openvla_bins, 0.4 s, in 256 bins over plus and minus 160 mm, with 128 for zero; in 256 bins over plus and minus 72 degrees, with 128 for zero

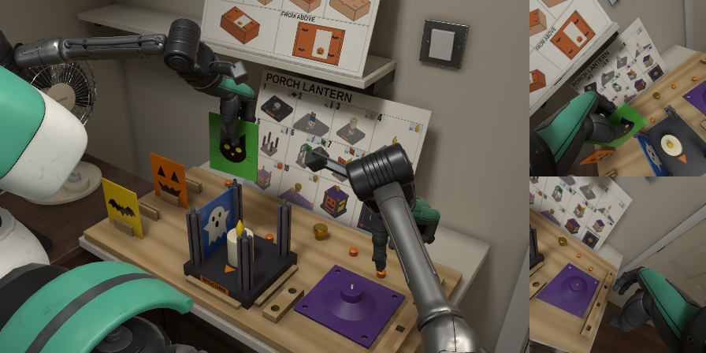R 189 115 795, 0 86 52, 64 -40 66, 40, tips 15 19 124, 24 74 126, 7 74 125, -10 40 66, -21 40 59. L -50 -72 979, -1 86 52, -64 39 -66, 0, tips 15 -40 125, 21 -56 126, 4 -53 126, -12 -51 122, -28 -51 110. Base. Camera 1556, 0 -86 -52

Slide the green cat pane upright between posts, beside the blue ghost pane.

128 128 128 128 128 128 107 128 128 128 128 128 128 128 128 128 128 128 128 128 128 128 162 147 118 128 128 128 0 127 129 129 128 129 128 128 128 128 128 128 128 128 128 128 128 128 128
